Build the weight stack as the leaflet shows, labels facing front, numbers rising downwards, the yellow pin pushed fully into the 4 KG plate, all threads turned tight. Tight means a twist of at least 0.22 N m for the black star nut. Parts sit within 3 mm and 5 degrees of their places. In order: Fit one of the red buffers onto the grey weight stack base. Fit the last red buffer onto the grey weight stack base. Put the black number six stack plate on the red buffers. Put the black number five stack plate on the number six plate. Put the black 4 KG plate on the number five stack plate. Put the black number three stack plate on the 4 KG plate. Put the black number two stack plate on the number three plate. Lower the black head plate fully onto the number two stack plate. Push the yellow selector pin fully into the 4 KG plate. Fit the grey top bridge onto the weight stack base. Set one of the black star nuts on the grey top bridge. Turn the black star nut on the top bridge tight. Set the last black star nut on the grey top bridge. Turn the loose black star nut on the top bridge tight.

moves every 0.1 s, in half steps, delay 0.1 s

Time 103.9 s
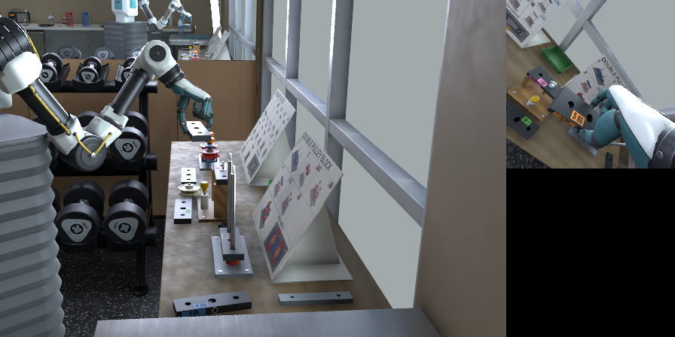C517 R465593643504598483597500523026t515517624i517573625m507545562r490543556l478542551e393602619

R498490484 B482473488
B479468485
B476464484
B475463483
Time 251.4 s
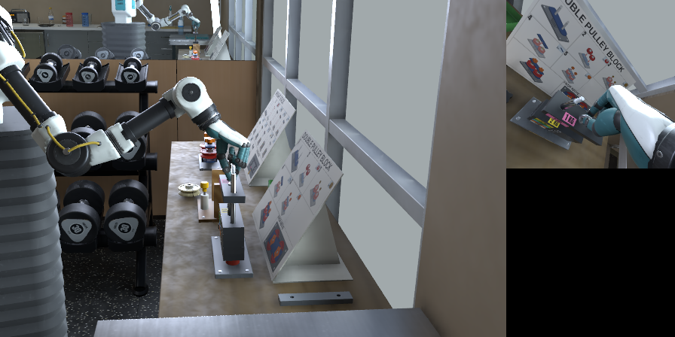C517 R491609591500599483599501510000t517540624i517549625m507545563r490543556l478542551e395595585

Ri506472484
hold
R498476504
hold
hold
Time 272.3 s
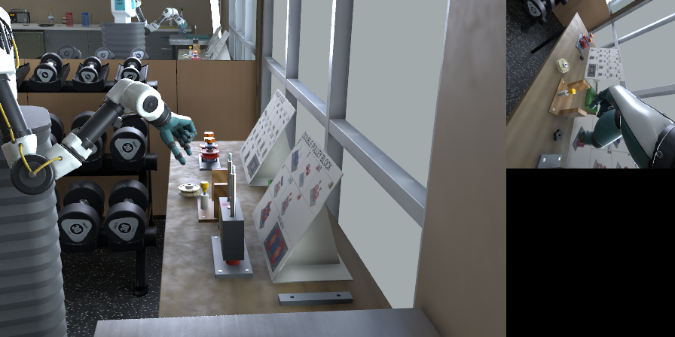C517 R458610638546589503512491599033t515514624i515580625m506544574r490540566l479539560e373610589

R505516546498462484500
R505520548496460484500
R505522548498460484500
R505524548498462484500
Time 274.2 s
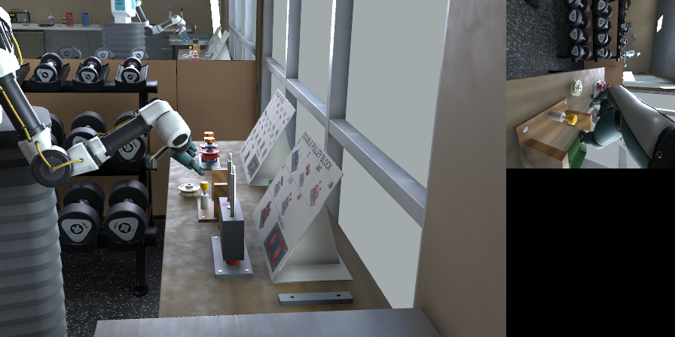C517 R461628664556573539443500582033t515514624i515580625m506544574r490540566l479539560e377610607

R518548522
R522546520
R520540516
R516530514
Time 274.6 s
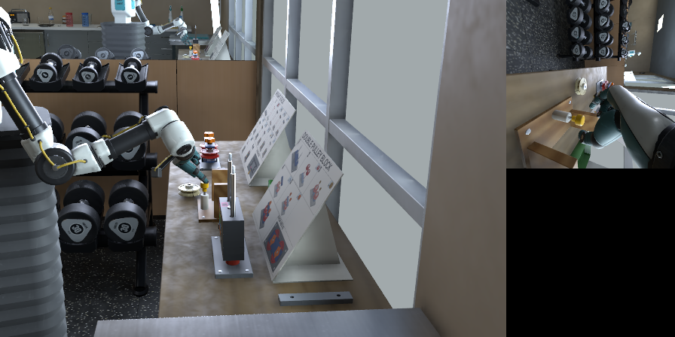C517 R464636667556573539443500582033t515514624i515580625m506544574r490540566l479539560e378609611

R508514508
hold
hold
Rt500505500i500495500
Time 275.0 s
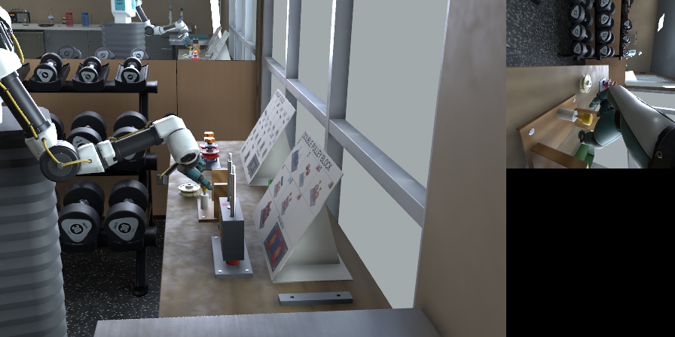C517 R467641669556573539443500582033t515514624i515580625m506544574r490540566l479539560e380608613

hold
R498498502t500505500i500495500
Rt500504500i500495500
Rt500504500
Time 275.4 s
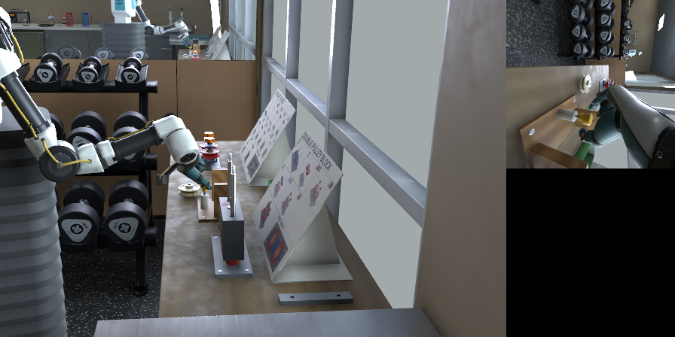C517 R467641669556573539443500582026t515518624i515575625m506544574r490540566l479539560e380608613

Rt500504500i500496500
Rt500504500i500495500
Rt500504500
Rt500504500i500495500
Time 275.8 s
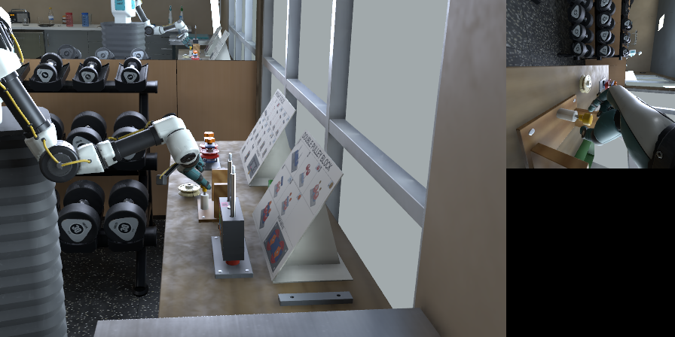C517 R467641669556573539443500582019t515523624i515570625m506544574r490540566l479539560e380608613

Rt500504500i500495500
Rt500504500i500495500
Rt500504500i500495500
Rt500502500i500497500
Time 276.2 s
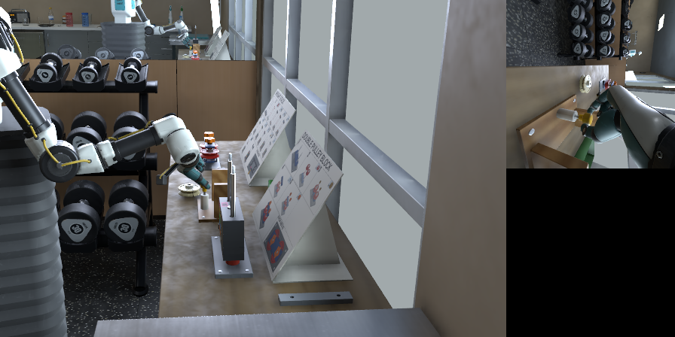C517 R467641669556573539443500582012t515527624i515564626m506544574r490540566l479539560e380608613

Rt501511497i502489497m500500499r500500499l500500499
Rt502522492i504479491m500500497r500500497l501500497
Rt503531487i505471486
Rt503529488m500500497r500500497l501500497
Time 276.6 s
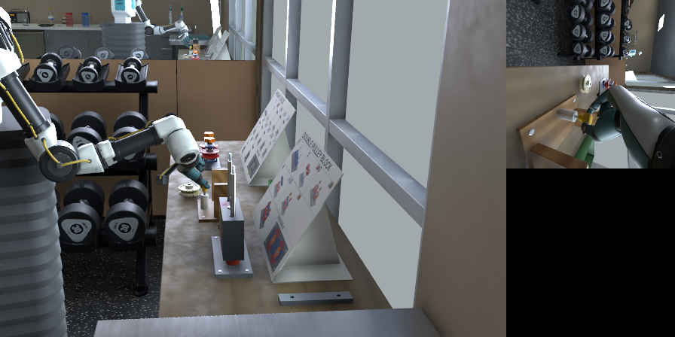C517 R467641669556573539443500582008t516530624i517562625m506544572r490540564l479539558e380608613

Rt503529488i504471487m500500497r500500497l501500497
Rm500500497
Rt503529488m500500497r500500497l500500498
Rm500500497r499500497l500500498
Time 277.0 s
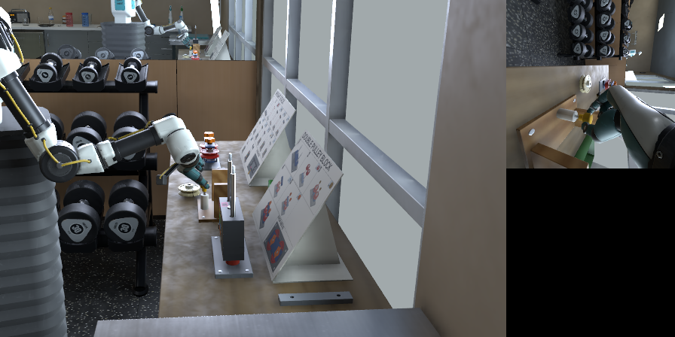C517 R467641669556573539443500582008t516531624i516562625m506544568r491540561l480539555e380608613

hold
R498488502m500500497r500501498l500501498
R498474502
R498460502
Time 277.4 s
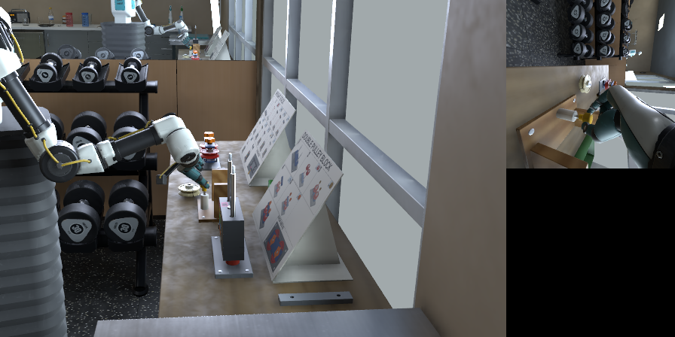C517 R467640669556573539443500582008t516531624i516562625m506544565r490540558l479540553e380608613

R498454500m500501498r499501499l500501499
R498452500
R498448500
R500440496502506502500r500501499l500501499
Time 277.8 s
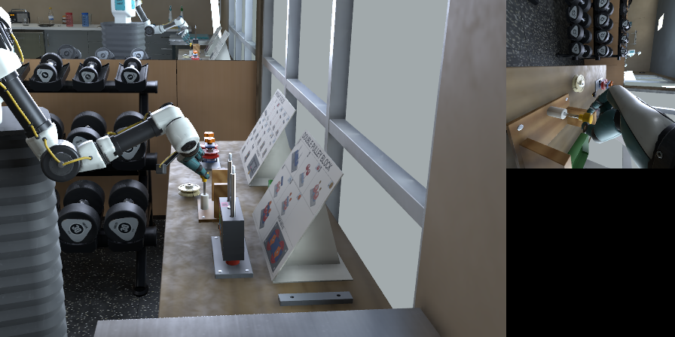C517 R467632669556573539443500582008t516531624i516562625m506545563r490541557l478541551e381608613

R504428482502518506500
R507426468504530512500
R505430458504538516500
R501440454506542518500
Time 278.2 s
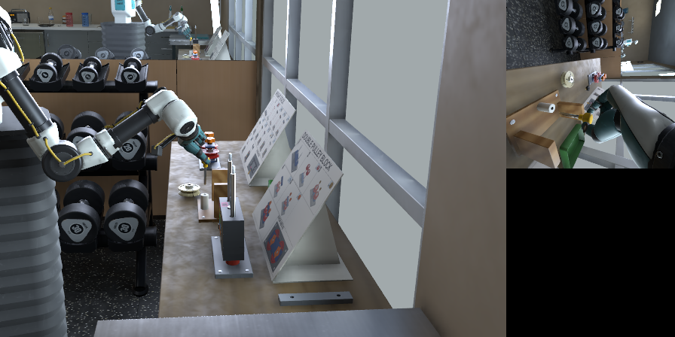C517 R468619665557576533454496589008t516531624i516562625m506545563r490542556l478542551e382607611

R497448454506546520500
R493458454508546520500
R489466456510546520500
R485472458510544520500
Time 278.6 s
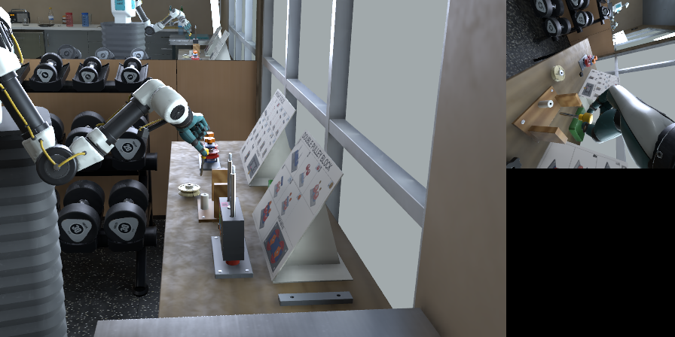C517 R468611655554582519484488598008t516531624i516562625m506545563r490542556l478542551e381608605

R481476462512544518500
R479480462512544518500
R477486462514544520500
R479488462514544520500
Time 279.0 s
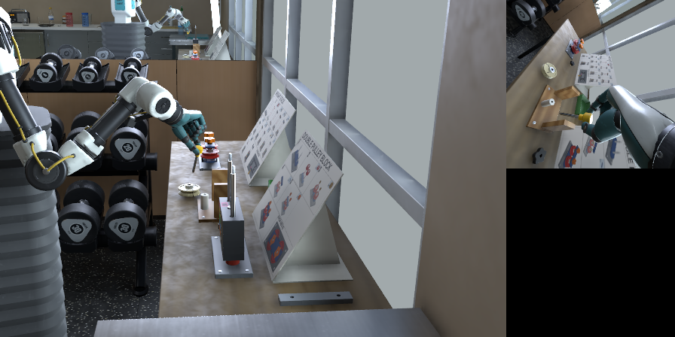C517 R464607646547587511514480597008t516531624i516562625m506545563r490542556l478542551e377609598

R477494464516542518500
R477496466516542518500
R475500468518542518500
R475502468518544518500
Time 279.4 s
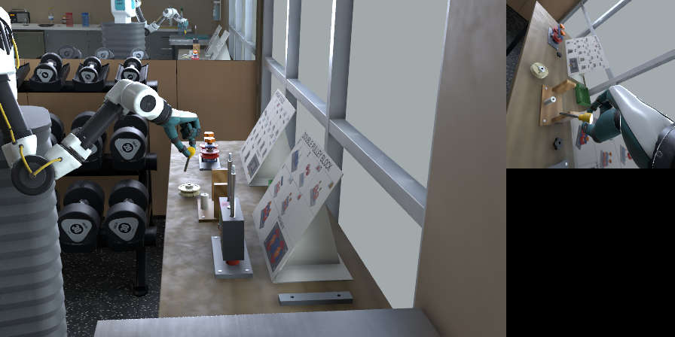C517 R460606639538592509544474586008t516531624i516562625m506545563r490542556l478542551e371611591

R475504468518542516500
R475506469518542516500
R475508469520542516500
R477510470520544516500
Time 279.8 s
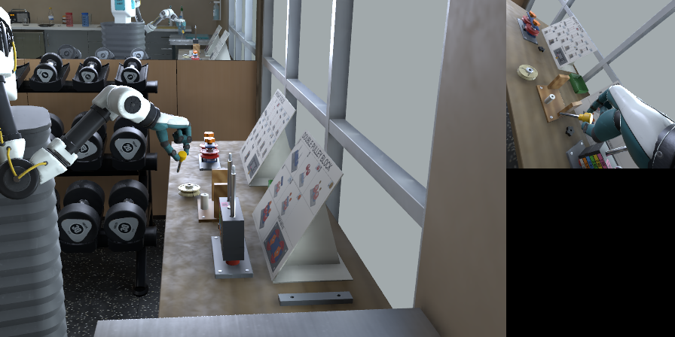C517 R455608633530595511569471566008t516531624i516562625m506545563r490542556l478542551e364611585

R477512468520544516500
R479512470520542514500
R477514468520542514500
R479516470520542512500
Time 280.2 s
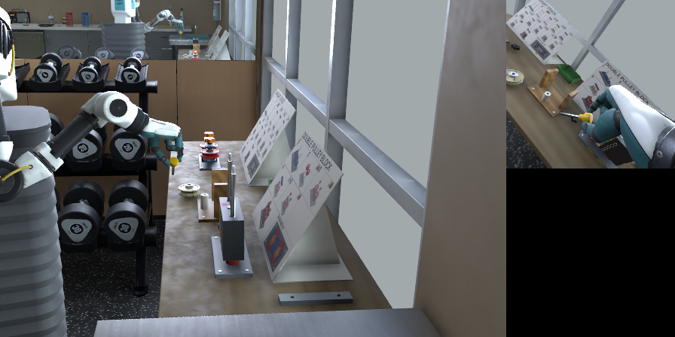C517 R450611626524596516587471540008t516531624i516562625m506545563r490542556l478542551e356612581

R481518468520544512500
R483520468520544512500
R483520468520544510500
R485520468520544508500
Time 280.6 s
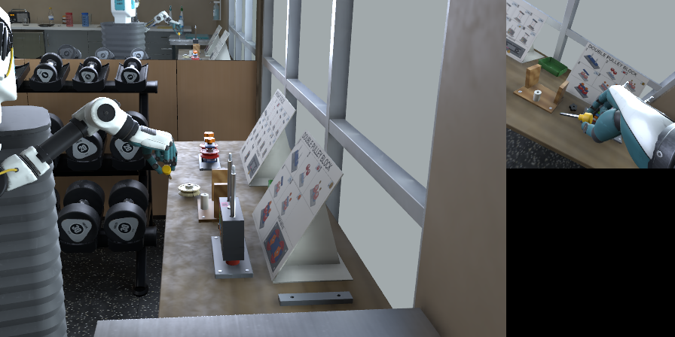C517 R446614620522595523597476510008t516531624i516562625m506545563r490542556l478542551e348611577

R485522468522544508500
R487522468522544508500
R489524466520544506500
R491524466520546504500
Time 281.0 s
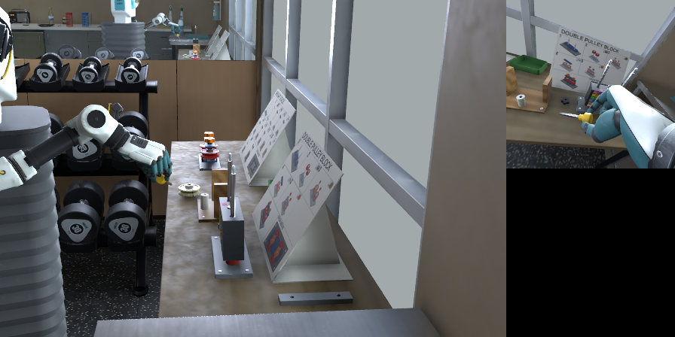C517 R444619613524592530596482478008t516531624i516562625m506545563r490542556l478542551e341610574

R491524466520546504500
R491526466520546504500
R495526466520544502500
R497526466520546500500
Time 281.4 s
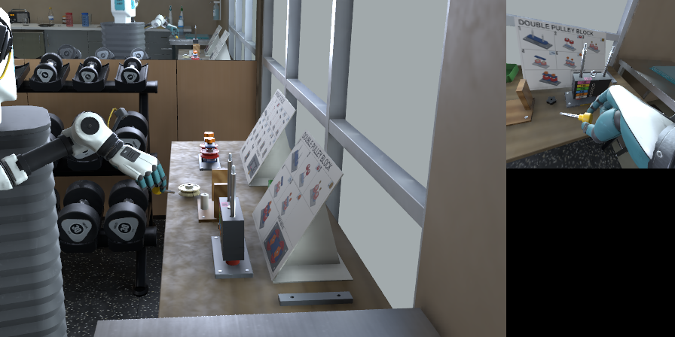C517 R442624606531589534585490448008t516531624i516562625m506545563r490542556l478542551e336609573

R499526466518546498500
R499528466518546496500
R503528468518546494500
R507528468520546494500
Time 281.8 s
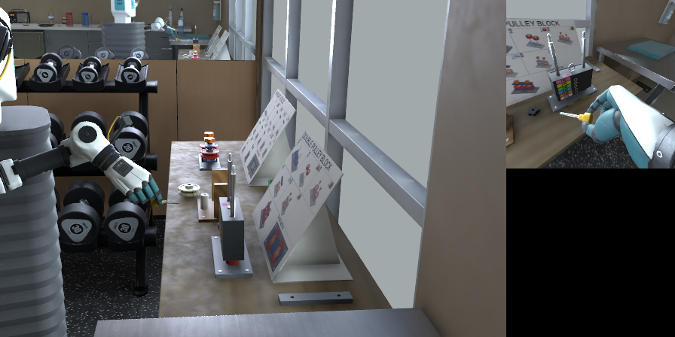C517 R442629599543584534566497425008t516531624i516562625m506545563r490542556l478542551e332609574

R509528470520546492500
R515528470520544492500
R519528472518544490500
R529530475518544488500
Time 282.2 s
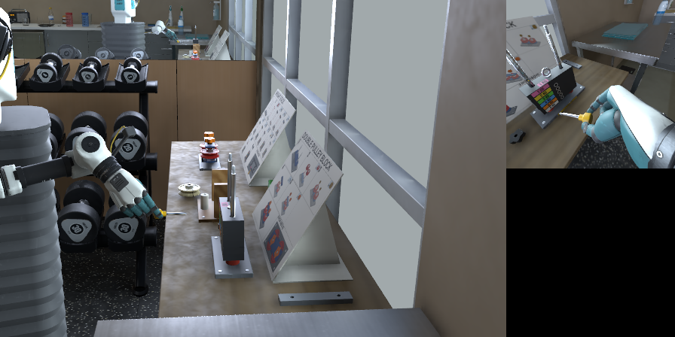C517 R445635593557577530540506409008t515531624i516562625m506545563r490542556l478542551e332610576

R536534479518544486500
R550534487518538488500
R562534493514528490500
R554526499508518494500
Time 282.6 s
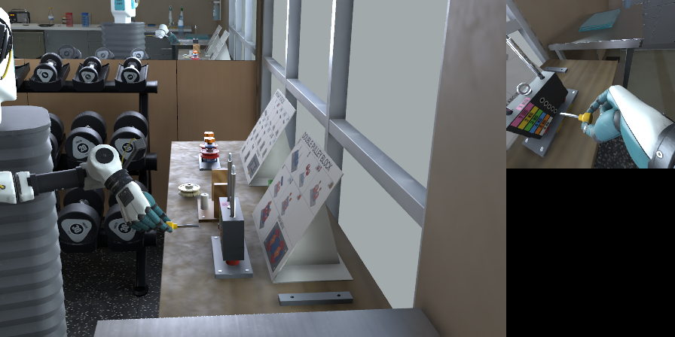C517 R453641588570568522515516402008t515531624i516562625m506545563r490542556l478542551e337613582

R532514501
hold
R498496502
hold
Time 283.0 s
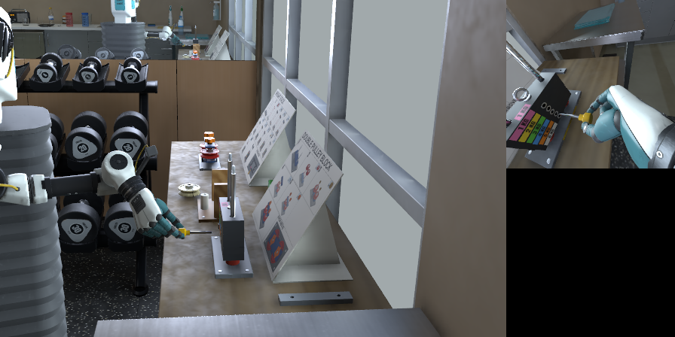C517 R459644588572567519510517402008t515531624i516562625m506545563r490542556l478542551e344614586

hold
hold
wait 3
R502498502
hold
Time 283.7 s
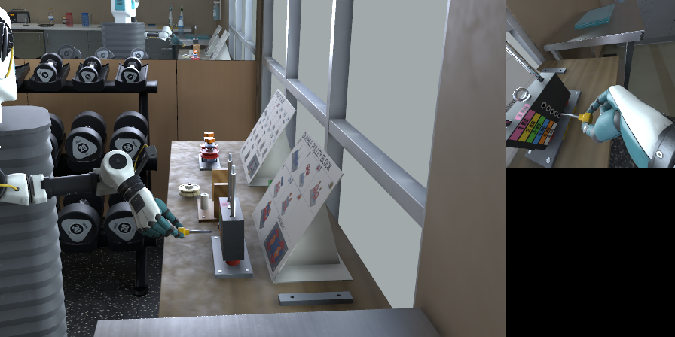C517 R459644588572567519510517402008t515531624i516562625m506545563r490542556l478542551e344614585

hold
hold
R510498504500500498500
R520500504500500496500
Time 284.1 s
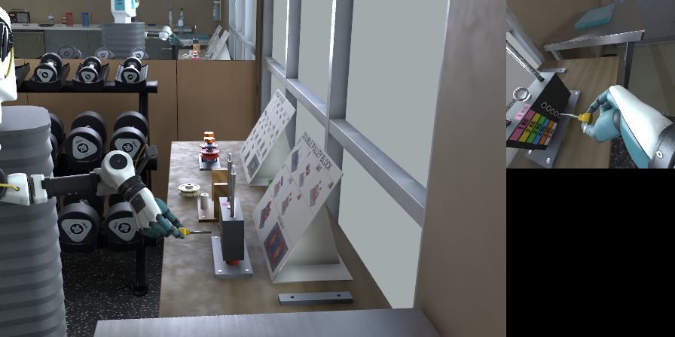C517 R459644588572567520510517402008t515531624i516562625m506545563r490542556l478542551e344614586

R526500505
R526500505500502496500
hold
hold
